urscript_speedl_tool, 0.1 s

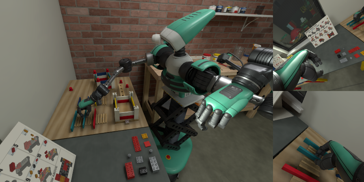R -317 578 625, -15 99 -3, -97 -15 -21, 3, tips 15 38 124, 24 55 126, 6 56 125, -10 40 60, -21 40 54. L 224 278 281, 0 100 0, 93 0 37, 16, tips 15 -31 124, 24 -62 125, 6 -62 125, -10 -40 66, -22 -39 60. Base. Camera 1385, 2 52 86, 100 -3 0

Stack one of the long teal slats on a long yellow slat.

speedl(in_tool([-0.013, -0.140, -0.178, 0.08, 0.01, 0.00]), a=5) # right
rq_move(255) # right
set_thumb([0.000, 0.000, 0.000]) # right
set_index([0.000, 0.000, 0.000]) # right
set_middle([0.000, 0.000, 0.000]) # right
set_ring([0.000, 0.000, 0.000]) # right
set_little([-0.001, 0.005, -0.010]) # right
speedl(in_tool([0.000, 0.000, 0.000, 0.00, 0.00, 0.00]), a=5) # left
rq_move(213) # left
set_thumb([0.000, 0.000, 0.000]) # left
set_index([0.000, 0.000, 0.000]) # left
set_middle([0.000, 0.000, 0.000]) # left
set_ring([0.000, 0.000, 0.000]) # left
set_little([0.000, 0.000, 0.000]) # left
set_base([0.000, 0.000, 0.00])
